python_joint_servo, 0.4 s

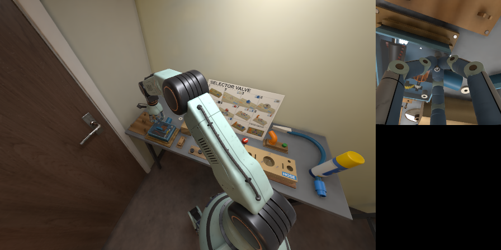R joints -10 48 67 -1 58 72, 609 110 71, 0 0 -100, 48 -88 0, 1, tips 0 -10 145, 7 3 145, -7 4 145. Torso joints 285. Base. Camera 40 176 690, 56 -28 -78, -45 -89 0
arm.servo_j([-0.174, 0.835, 1.172, -0.026, 1.008, 1.258])
arm.gripper.move(0.001)
arm.move_thumb(0.000, -0.010, 0.145)
arm.move_index(0.007, 0.003, 0.145)
arm.move_middle(-0.007, 0.004, 0.145)
torso.move(0.285)
base.move(0.000, 0.000, 0.000)

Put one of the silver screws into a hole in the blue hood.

arm.gripper.move(0.009)
arm.move_thumb(0.000, -0.015, 0.145)
arm.move_index(0.011, 0.005, 0.145)
arm.move_middle(-0.012, 0.006, 0.145)
